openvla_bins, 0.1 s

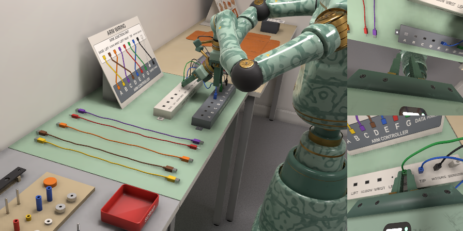R 51 -140 1762, -72 45 53, 36 -40 84, 11. L 156 -121 1481, -5 89 45, 37 -40 84, 23. Base. Camera 729, 7 -89 -45

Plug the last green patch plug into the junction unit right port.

128 130 129 127 128 128 0 128 128 128 128 128 128 53 128 128 128
